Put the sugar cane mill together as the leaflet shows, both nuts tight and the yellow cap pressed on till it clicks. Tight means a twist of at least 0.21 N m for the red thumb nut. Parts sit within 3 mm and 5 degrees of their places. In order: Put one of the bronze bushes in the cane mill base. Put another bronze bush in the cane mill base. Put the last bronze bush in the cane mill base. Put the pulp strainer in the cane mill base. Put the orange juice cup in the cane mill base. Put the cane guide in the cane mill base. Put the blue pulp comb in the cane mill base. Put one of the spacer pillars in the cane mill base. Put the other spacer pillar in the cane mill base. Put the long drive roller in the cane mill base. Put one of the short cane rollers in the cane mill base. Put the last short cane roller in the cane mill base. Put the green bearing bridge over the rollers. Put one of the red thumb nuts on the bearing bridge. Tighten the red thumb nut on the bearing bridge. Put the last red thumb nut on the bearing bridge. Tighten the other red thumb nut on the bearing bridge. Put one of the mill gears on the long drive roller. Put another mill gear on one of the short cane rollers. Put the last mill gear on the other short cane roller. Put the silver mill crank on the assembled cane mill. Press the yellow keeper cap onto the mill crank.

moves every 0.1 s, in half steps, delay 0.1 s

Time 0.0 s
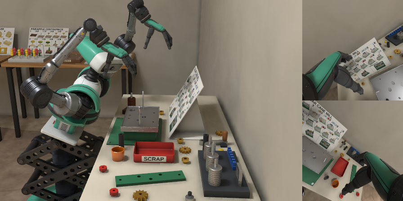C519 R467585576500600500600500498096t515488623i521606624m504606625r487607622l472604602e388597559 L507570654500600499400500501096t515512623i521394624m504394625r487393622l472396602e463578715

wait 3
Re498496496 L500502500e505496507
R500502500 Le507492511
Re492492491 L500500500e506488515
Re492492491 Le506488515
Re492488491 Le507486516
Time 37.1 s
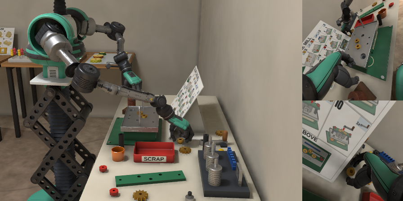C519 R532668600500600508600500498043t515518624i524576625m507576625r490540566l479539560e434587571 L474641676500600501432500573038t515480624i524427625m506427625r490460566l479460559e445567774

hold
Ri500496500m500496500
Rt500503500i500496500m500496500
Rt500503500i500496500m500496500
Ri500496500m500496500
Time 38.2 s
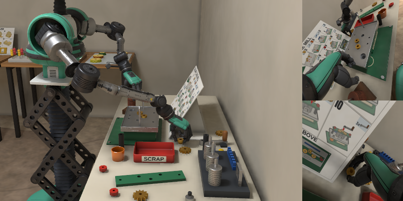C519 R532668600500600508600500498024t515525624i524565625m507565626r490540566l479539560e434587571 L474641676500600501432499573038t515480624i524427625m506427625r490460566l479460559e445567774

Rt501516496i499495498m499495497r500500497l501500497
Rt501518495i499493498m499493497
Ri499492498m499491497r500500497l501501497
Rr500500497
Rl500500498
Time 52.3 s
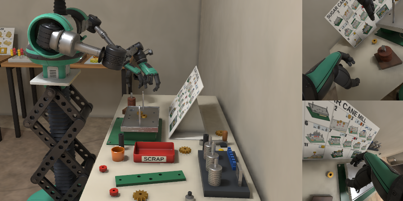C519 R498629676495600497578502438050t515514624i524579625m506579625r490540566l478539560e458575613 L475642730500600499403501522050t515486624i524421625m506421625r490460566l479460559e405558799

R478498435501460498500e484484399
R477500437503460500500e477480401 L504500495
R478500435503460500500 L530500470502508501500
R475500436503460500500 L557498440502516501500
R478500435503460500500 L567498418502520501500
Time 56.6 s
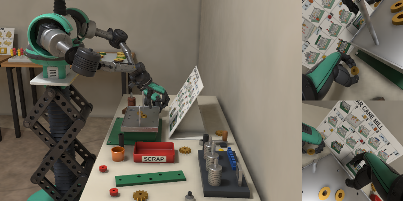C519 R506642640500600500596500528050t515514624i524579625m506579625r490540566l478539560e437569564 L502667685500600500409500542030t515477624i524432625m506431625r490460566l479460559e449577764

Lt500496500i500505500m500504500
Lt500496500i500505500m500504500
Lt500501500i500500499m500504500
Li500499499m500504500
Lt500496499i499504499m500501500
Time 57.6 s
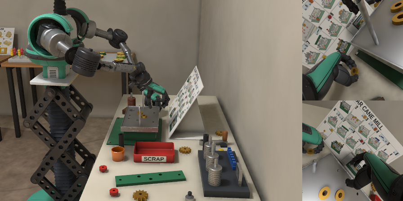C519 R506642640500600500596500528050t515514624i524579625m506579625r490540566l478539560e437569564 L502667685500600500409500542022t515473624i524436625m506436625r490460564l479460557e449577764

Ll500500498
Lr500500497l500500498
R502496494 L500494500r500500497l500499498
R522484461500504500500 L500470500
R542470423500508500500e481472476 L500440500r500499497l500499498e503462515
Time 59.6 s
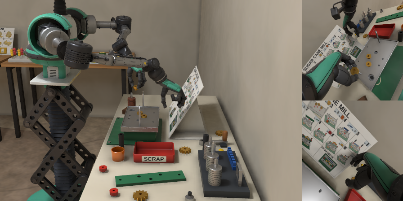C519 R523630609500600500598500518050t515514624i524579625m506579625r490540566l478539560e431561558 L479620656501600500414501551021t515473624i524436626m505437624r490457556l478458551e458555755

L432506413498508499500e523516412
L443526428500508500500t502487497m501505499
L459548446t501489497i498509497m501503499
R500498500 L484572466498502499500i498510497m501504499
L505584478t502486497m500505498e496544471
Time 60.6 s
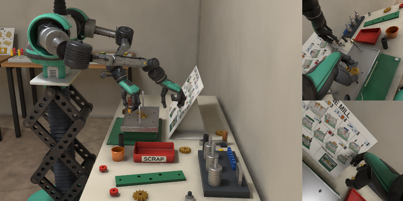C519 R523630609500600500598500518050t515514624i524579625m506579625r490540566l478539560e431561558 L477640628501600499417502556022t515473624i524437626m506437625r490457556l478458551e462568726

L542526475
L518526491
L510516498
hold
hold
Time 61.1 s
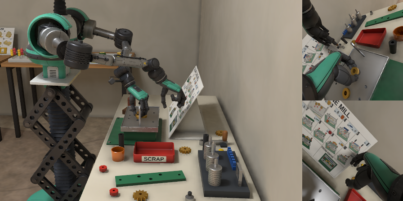C519 R523630609500600500598500518050t515514624i524579625m506579625r490540566l478539560e431561558 L485645623501600499417502556022t515473624i524437626m506437625r490457556l478458551e461571719

hold
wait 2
L499506502497500503500
L499512502495500503500
L500512500
L500506500
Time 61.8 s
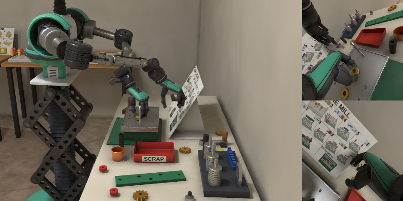C519 R523630609500600500598500518050t515514624i524579625m506579625r490540566l478539560e431561558 L485647623500600497417502556022t515473624i524437626m506437625r490457556l478458551e461572720

L500502500
L499502502
hold
L500502500
hold
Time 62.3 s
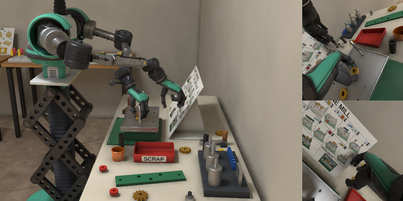C519 R522630609500600500598500518050t515514624i524579625m506579625r490540566l478539560e431561558 L485648623500600496417502556022t515473624i524437626m506437625r490457556l478458551e460573720

hold
L500508500
L500514500
hold
hold
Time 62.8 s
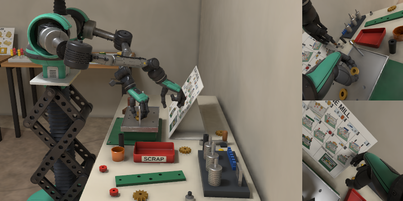C519 R522630609500600500598500518050t515514624i524579625m506579625r490540566l478539560e431561558 L485648623500600496417502556022t515474625i524437626m506437624r490457556l478458551e460573720

hold
L502498501i498511496m500504499
L499488502
L500488500
L498492499t502485496i498510497m500503499
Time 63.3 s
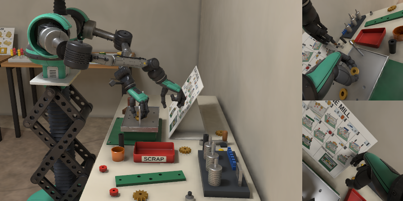C519 R522630609500600500598500518050t515514624i524579625m506579625r490540566l478539560e431561558 L485648623500600496417502556022t515474625i524437625m506437625r490457556l478458551e460573720

hold
hold
hold
hold
L503500500496502507500
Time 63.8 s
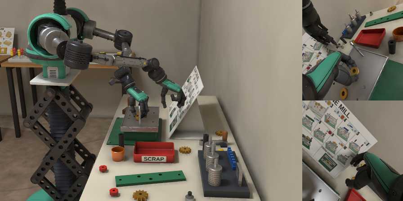C519 R523630609500600500598500518050t515514624i524579625m506579625r490540566l478539560e431561558 L484647623500600496417502556022t515473624i524437626m506436625r490457556l478458551e460573720

L506502502491502514500t503484496i498511496m500505498
Lt503483495i498512496
L503504503
L497504500
hold
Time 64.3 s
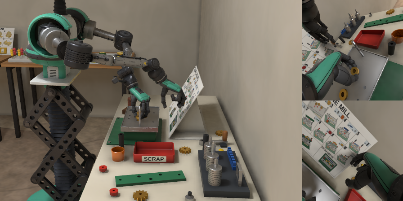C519 R523630609500600500598500518050t515514624i524579625m506579625r490540566l478539560e431561558 L485648623494600493418499557021t515473624i525437625m506437625r490457556l478458551e460573722

hold
hold
L498500499
L500502497e502494494
L500508500
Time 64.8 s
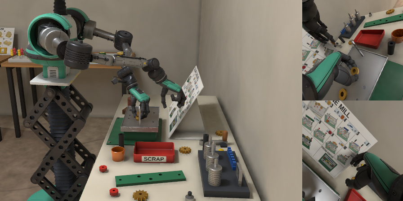C519 R523630609500600500598500518050t515514624i524579625m506579625r490540566l478539560e431561558 L485648623494600493417499556021t515473624i525437625m506437625r490457556l478458551e460574722

L502512501
L500512503
hold
hold
L500496500
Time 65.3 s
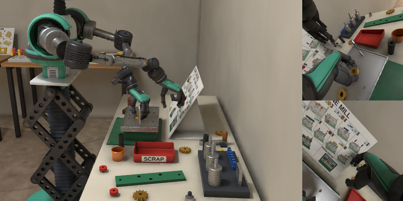C519 R522630610500600500598500518050t515514624i524579625m506579625r490540566l478539560e431561557 L485649623494600492418500557021t515474624i524438625m506437624r490457556l478458551e460573721

L500486500500500500500
L500486500
hold
hold
hold
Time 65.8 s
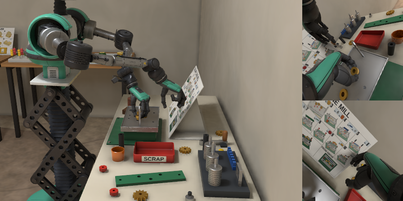C519 R523630609500600500598500518050t515514624i524579625m506579625r490540566l478539560e431561557 L485647623494600492418500557021t515473624i525438625m506437625r490457556l478458551e461572722

hold
L501500498504502498500
L501502498510502498500
L501504498513500497500
L501504498511500499500
L501504498508500499500
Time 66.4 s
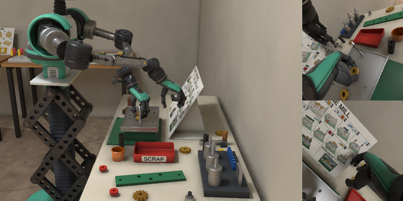C519 R523630609500600500598500518050t515514624i524579625m506579625r490540566l478539560e431561557 L485647623496600497418498557021t515473624i525438625m506437625r490457556l478458551e461572720

L502502501
L500502503
hold
L497502500
L497502500
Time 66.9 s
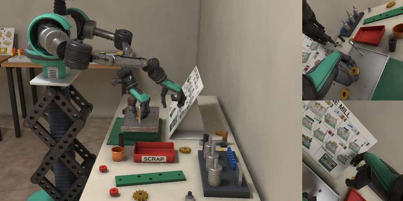C519 R523630609500600500598500518050t515514624i524579625m506579625r490540566l478539560e431561557 L485648623496600501418496557021t515473624i525438625m506437625r490457556l478458551e461571718

L498502499
hold
L500508500
L500514500
hold
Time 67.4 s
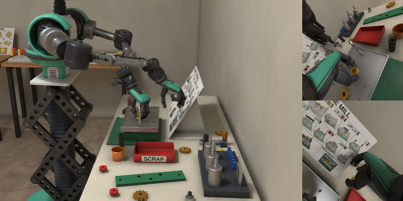C519 R522630609500600500598500518050t515514624i524579625m506579625r490540566l478539560e431561557 L485648623496600501418496557021t515474624i525438625m506437624r490457556l478458551e460572718

Li497511496m500503500
hold
hold
L502498501500500500500
L502488501
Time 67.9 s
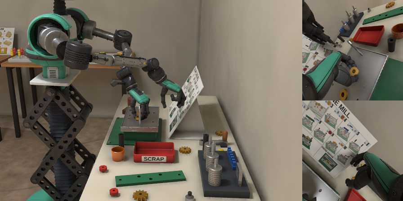C519 R522630609500600500598500518050t515514624i524579625m506579625r490540566l478539560e431561557 L485649622496600501418496557022t515474624i523439625m506437625r490457556l478458551e460572717

L502486501
hold
L500496500
hold
hold
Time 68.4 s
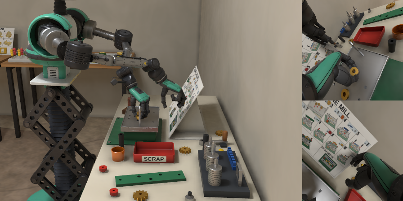C519 R523630609500600500598500518050t515514624i524579625m506579625r490540566l478539560e431561557 L485647623496600501418497557022t515474624i523438625m506436626r490457556l478458551e461572718

hold
L502500501495500506500e501496506
L502500501491500514500
L503498503489500517500
L502500501489500517500
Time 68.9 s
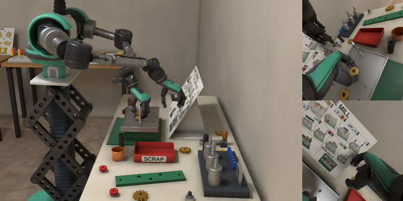C519 R523630609500600500598500518050t515514624i524579625m506579625r490540566l478539560e431561558 L485647623491600497418494557022t515474624i523438625m506436626r490457556l478458551e461571719

L503500503489500517500
L503500503489500517500
hold
Lt501482496i499510497m500505498
hold
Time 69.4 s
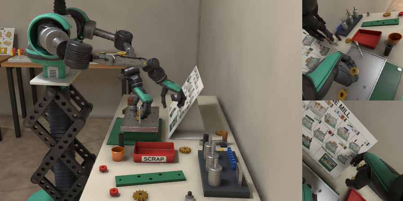C519 R523630609500600500598500518050t515514624i524579625m506579625r490540566l478539560e431561558 L485647623479597490419489558022t515474624i523438625m506436626r490457556l478458551e460573723

hold
hold
L499502502497500500500
L497504500
L499506502
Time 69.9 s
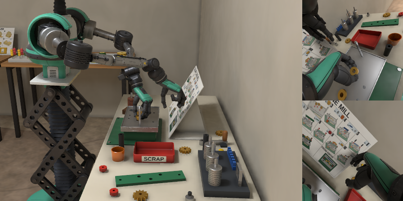C519 R523630609500600500598500518050t515514624i524579625m506579625r490540566l478539560e431561558 L485648623479597489419489558022t514473625i524438625m506436626r490457556l478458551e460573723

L500504500t503483495m500507497
L500504503
hold
L496502502
L496502499
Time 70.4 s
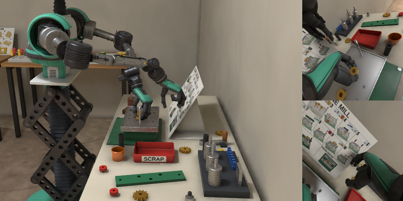C519 R523630609500600500598500518050t515514624i524579625m506579625r490540566l478539560e431561558 L485649623479597488419490558022t515473624i524438625m507436626r490457556l478458551e460574723

L497502497
L500502497
L501508498
L500514500
hold
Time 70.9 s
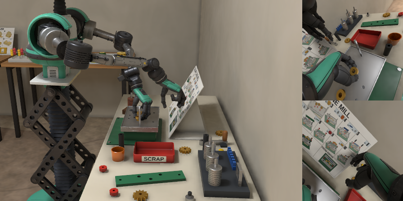C519 R522630609500600500598500518050t515514624i524579625m506579625r490540566l478539560e431561558 L485649623479597488419490558022t515474624i524439625m507437625r490457556l478458551e460575723

hold
hold
L499500502
L499490502500500500500
L500490500
hold
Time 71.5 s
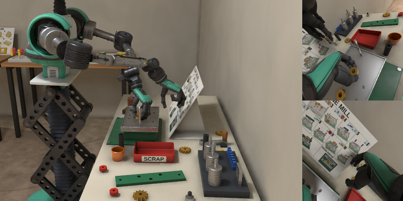C519 R522630609500600500598500518050t515514624i524579625m506579625r490540566l478539560e431561558 L485649623479597488419490558021t515474624i524439625m507436625r490457556l478458551e460575723

L500496500
hold
hold
hold
L504502501503500503500
L506504502506502505500
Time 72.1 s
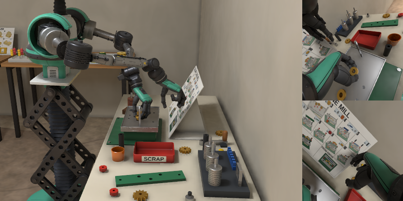C519 R523630609500600500598500518050t515514624i524579625m506579625r490540566l478539560e431561558 L485648623479597488419490558021t515474624i524439625m507436625r490457556l478458551e460574724

L506504499e503490487
L503502500e503492490
L500502500e501498498
L497502503
hold
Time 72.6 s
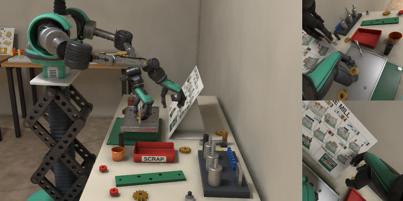C519 R523630609500600500598500518050t515514624i524579625m506579625r490540566l478539560e431561558 L486649623477597491420487559021t515474624i524439625m507436625r490457556l478458551e460573722

L497500500
L498502499
L500502497
L500508500
L500512500
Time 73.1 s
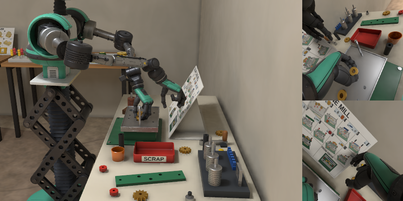C519 R523630609500600500598500518050t515514624i524579625m506579625r490540566l478539560e431561557 L486649623477597491420487559021t515474624i524439625m507437625r490457556l478458551e460573722

L500512503t504483496m499504499
hold
hold
L500500503t502482495m500501500
L502490501500500500500
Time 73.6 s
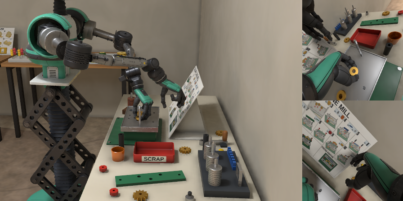C519 R522630609500600500598500518050t515514624i524579625m506579625r490540566l478539560e431561557 L486650622477597490420487559020t517474625i524439625m506439623r490457556l478458551e460574721

L500488500
hold
Lt502485496i498511496m500504499
L500498500
hold
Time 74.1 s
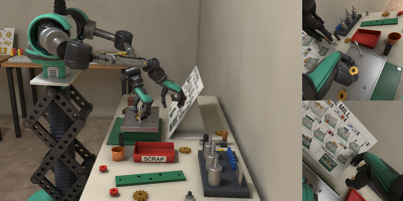C519 R523630609500600500598500518050t515514624i524579625m506579625r490540566l478539560e431561558 L486648623477597490420487559020t516472624i524438625m506437625r490457556l478458551e460573722

hold
L500500503492500509500
L499500504486500517500
L501500506482498522500
L499500504484498520500
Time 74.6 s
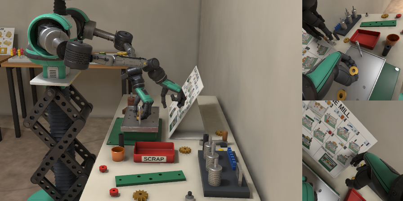C519 R523630609500600500598500518050t515514624i524579625m506579625r490540566l478539560e431561557 L485648623472595486421485559020t516473624i524438625m506438625r490457556l478458551e460575724

L500500503489500514500
L500500503
hold
hold
hold
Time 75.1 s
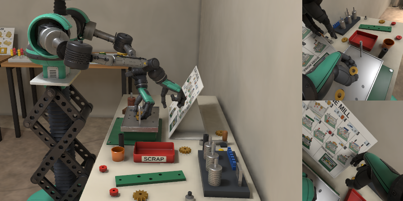C519 R523630609500600500598500518050t515514624i524579625m506579625r490540566l478539560e431561557 L485648623463590479422482561020t515473624i524438625m506438625r490457556l478458551e459577727

hold
L497502500498498499500
L494506501
L496508502500500497500
L500506503
L499506504
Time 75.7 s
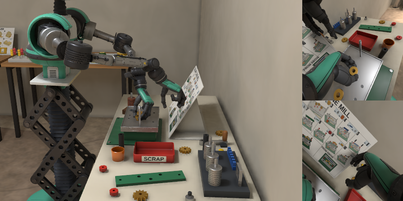C519 R522630609500600500598500518050t515514624i524579625m506579625r490540566l478539560e431561557 L484649623464591478422484560020t516473624i524438625m506438624r490457556l478458551e459578727

hold
L497506503
hold
L497506500
L500508500
L499514502t501484496m500502500
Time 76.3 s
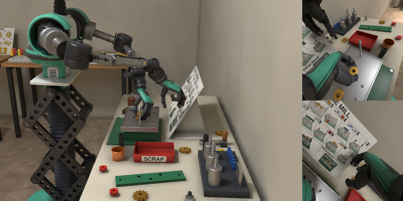C519 R522630609500600500598500518050t515514624i524579625m506579625r490540566l478539560e431561557 L484649623465591478422484560020t516473624i524438625m506438624r490457556l478458551e459578727

L499518504
L499518504
Lm500499502
hold
hold
